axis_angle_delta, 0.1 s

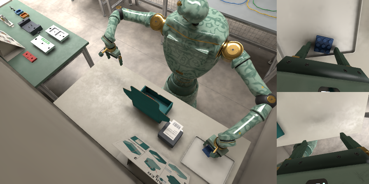R 377 -427 981, 0 0 -100, 0 -100 0, 110. L 520 429 826, 14 -5 -99, -36 -93 0, 77. Base. Camera 882 246 1919, -36 -34 -87, -59 81 -8

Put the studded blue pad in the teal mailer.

right position: 0.0 0.0 0.0
left position: -0.1 -0.1 -0.5; rotation: 0.50 -0.85 0.16 0.1
base: 0.0 0.0 0.0
